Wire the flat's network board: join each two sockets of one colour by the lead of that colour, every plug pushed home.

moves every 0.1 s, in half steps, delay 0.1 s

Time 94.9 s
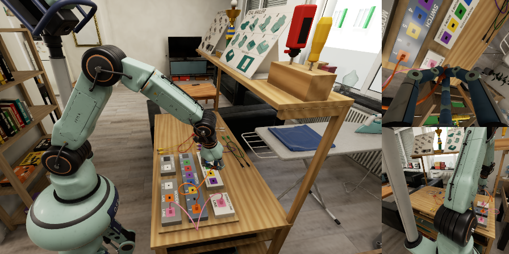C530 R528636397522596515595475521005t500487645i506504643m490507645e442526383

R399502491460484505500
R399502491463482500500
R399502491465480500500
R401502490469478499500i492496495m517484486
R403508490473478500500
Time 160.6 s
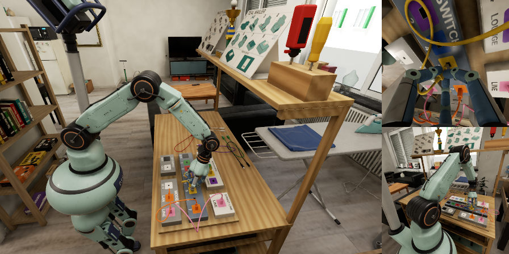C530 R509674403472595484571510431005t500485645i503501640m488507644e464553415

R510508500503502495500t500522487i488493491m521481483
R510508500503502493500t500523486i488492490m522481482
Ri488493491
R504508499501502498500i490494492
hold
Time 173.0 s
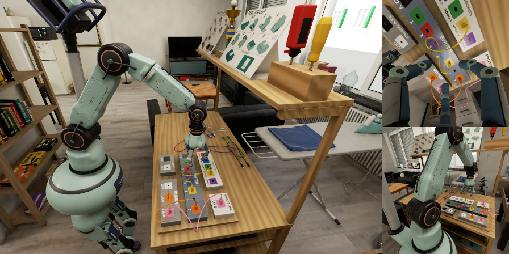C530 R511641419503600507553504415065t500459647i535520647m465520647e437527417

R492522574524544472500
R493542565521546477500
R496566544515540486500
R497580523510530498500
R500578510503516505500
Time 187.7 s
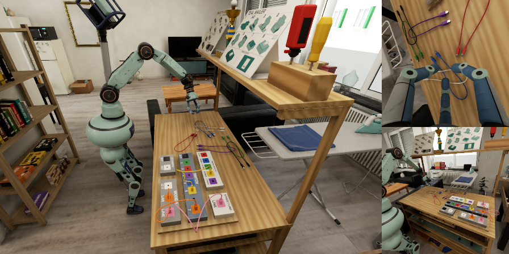C530 R517648559529585456433551553029t500477647i519511647m481511647e432542566

R518514498470450521500
R518516498471450523500
R518516498469452524500
R518516498467452524500
R518518498467452524500
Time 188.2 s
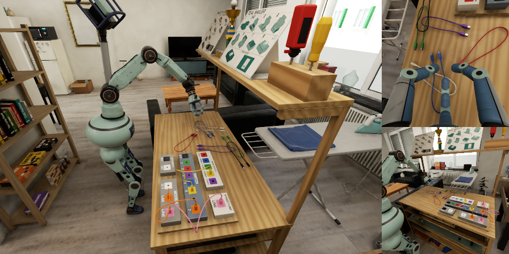C530 R522652559534577446409541501029t500477647i519511647m481511647e436548570

R518518498467454526500
R516520498468456528500
R518522498468456528500
R518524496466456529500
R516526496466458529500
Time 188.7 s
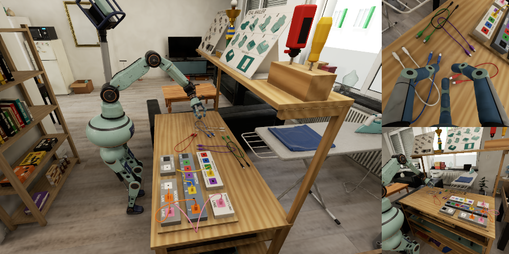C530 R527658558539568439412510454029t500477647i519511647m481511647e441556573

R516528496464458529500
R516530496464458529500
R514532497466462529500
R513534495469468528500
R513542495476476522500
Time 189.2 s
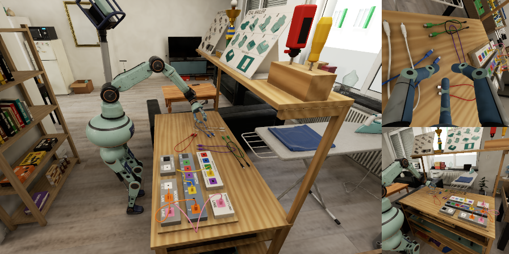C530 R531666557545559433437468429029t500477647i519511647m481511647e446566576

R513546493485486514500
R509542494493494506500
R505532495499498502500
R501520498
R502508500
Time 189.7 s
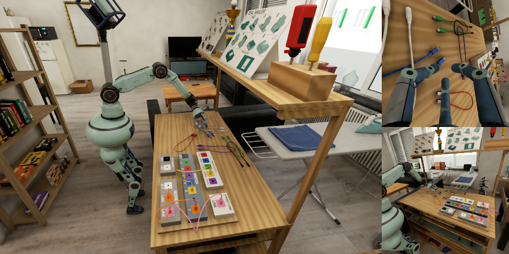C530 R533676555546557432444459428029t500477647i519511647m481511647e449575576

hold
R500502500
hold
hold
R506506490500502500500
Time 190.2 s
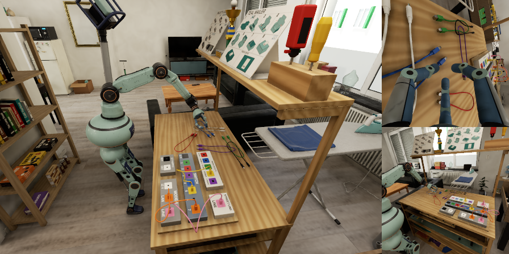C530 R533676555546558432444459428029t500477647i519511647m481511647e450575576

R513516478500504500500
R518524471500506500500
R519528467500506500500
R519530467498504500500
R518530471498502499500
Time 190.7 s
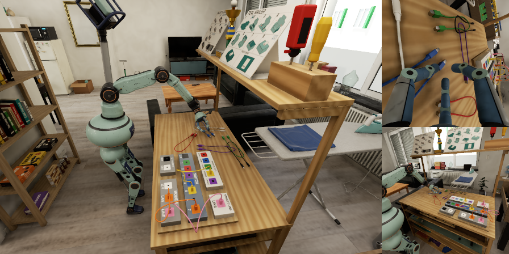C530 R538682548542557430441459431029t500477647i519511647m481511647e453583573

R513524478500502498500
R509518486
R504510493
hold
hold
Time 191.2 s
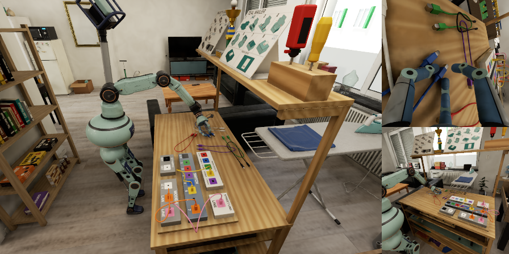C530 R540686544542557429440459431029t500477647i519511647m481511647e455588571

hold
R500502500
R501506498500498502500
R501508498
R500508500
R500508500
R499510496
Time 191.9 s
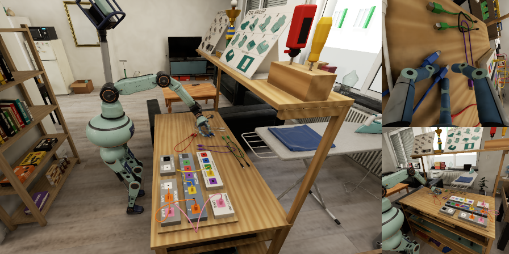C530 R540688544542557430441459431028t500478646i519511647m481511647e455589571

R498500500t500498501
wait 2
Rt500498501
Rt500498501
hold
R500504502t500501500i497499499m503498499
R500510502t500505498i493496497m507496497
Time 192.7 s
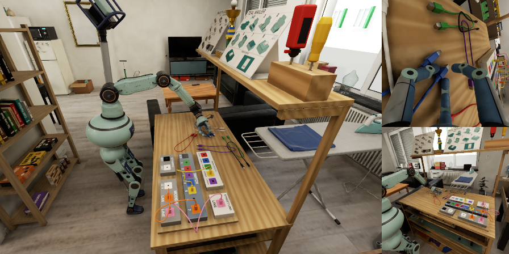C530 R540688544542557430441459431028t500478647i519511647m481511647e455589571

R500510500
Rt500503499i495497498m505497498
R500504498t500501500i497498499m503498499
hold
Rt500501501
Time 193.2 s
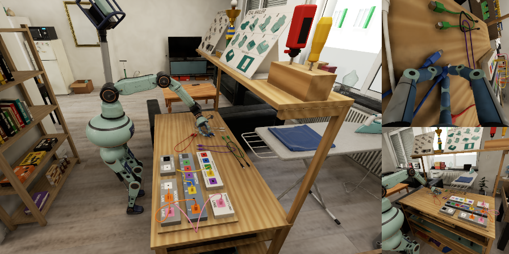C530 R540689544542557430441459431013t500485644i512507644m488508644e455590571

Rt500501500i499499500
Rm502498499
Rt500501500i499499500m503498499
hold
hold
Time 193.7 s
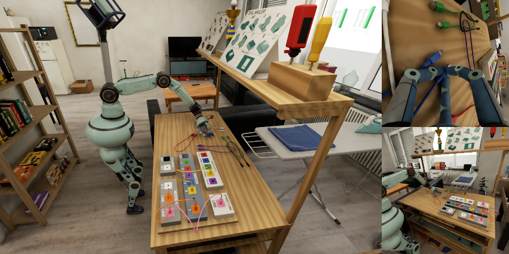C530 R540689544542557430441459431011t500486644i511506643m488508644e455590571

R500500500t500501500i499500500m502497499
R500494500
R500482498
R500470498t500500501i502501501m500499500
R500472500t500501500
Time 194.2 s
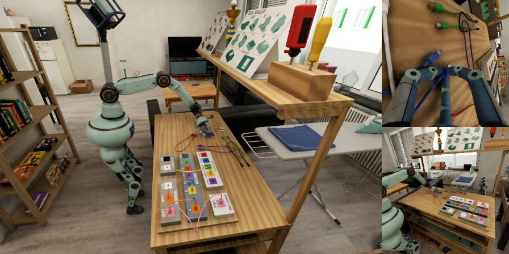C530 R540686544542557430441459431011t500485645i510506643m488507644e455586571

R500482502
Ri500500501
R500498500m501498500
hold
hold
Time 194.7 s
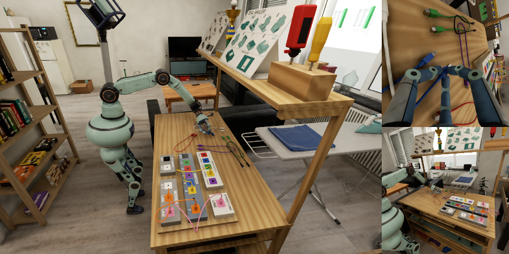C530 R540683544542557430441459431012t500485646i511507645m488507645e454585571

R495486503t500503499i498499499m503497499
R489470505t500506498i495497497m506496497
R481454508500498502500
R474444512500496502500t500506498i496497498m506495497
R468434514500496502500i496498499m507493496
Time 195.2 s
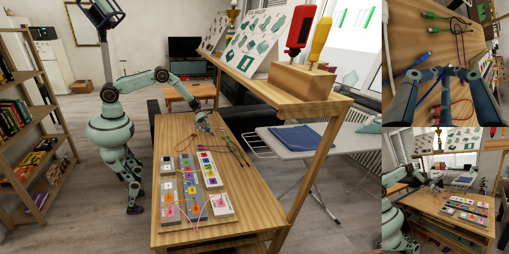C530 R537676546543558430442458430008t500487645i508504643m489508645e451574571

R464430514500496502500t500508496i495497498m509492494
R460428513t500509495i494497497m511491493
R460428511500498502500t500511494i493496495m513490491
R460428511t500512493i491495494m515489490
R460430511503502497500t500514492i490495493m517487488
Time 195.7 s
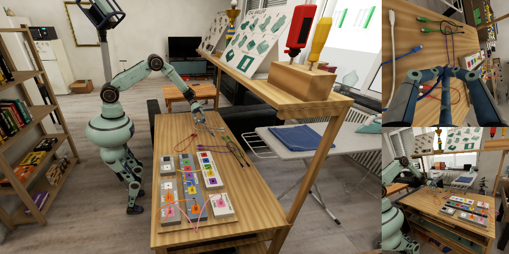C530 R527656549545559432445458427005t500487645i506503642m489507645e440554571

R463434511514516489500t500513493i491495495
R467442508525532482500
R475450506530542481500i492496495
R479458505532546480500t500511494i495498497m514488490
R482460504532548478500t500510495i497499499m512489492
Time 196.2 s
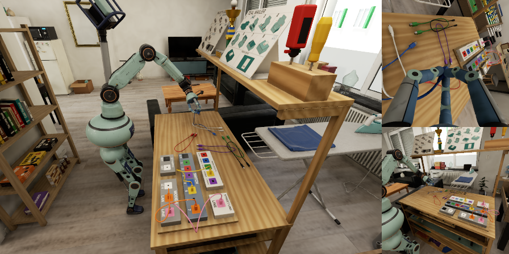C530 R517639552536567435421484440005t500487645i505503642m489507645e431542569

R482462504532548480500t500509495i498500499m511489492
R484466502533548482500
R486466501533550482500i498499499
R486468501531550483500
R486470503531550485500
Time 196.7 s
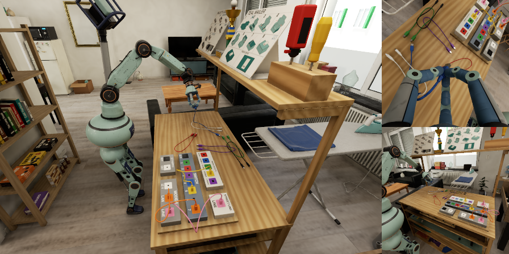C530 R513631553522579443403510477005t500487645i505504642m489507645e426536565

R488470501532550486500
R488470501532548486500
R490470500532550488500
R488470501533550490500i499500499m511488491
R490470500533550490500
